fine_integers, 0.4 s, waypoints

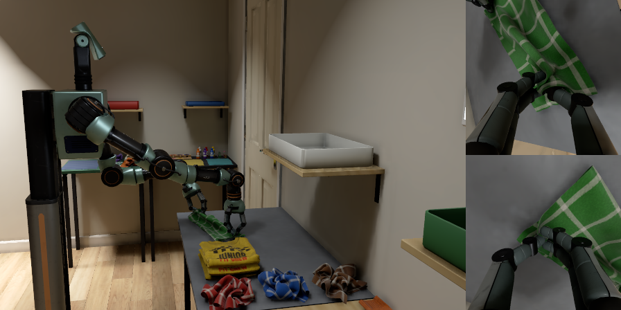R 634 -101 782, 4 5 -100, -87 50 -1, 0, tips 0 -6 145, 12 3 146, -12 5 147. L 533 134 801, 35 -47 -81, -77 34 -53, 0, tips 0 3 144, 12 -3 148, -12 -2 146. Base. Camera 209 -1703 1413, 25 95 -18, 97 -25 1
63419,-10136,78236,-15446,26629,417,0,0,-568,14497,1151,326,14593,-1151,459,14704,53260,13377,80111,-14949,25184,-9476,0,0,300,14447,1152,-342,14798,-1151,-193,14560,0,0,0

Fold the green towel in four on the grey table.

63448,-10078,78143,-15455,26652,409,0,0,1873,13017,1152,-1524,13550,-1152,-1687,13544,54135,13565,80111,-14961,25085,-9439,54,0,-1969,13049,1152,1960,13429,-1152,1557,13555,-15,26,1
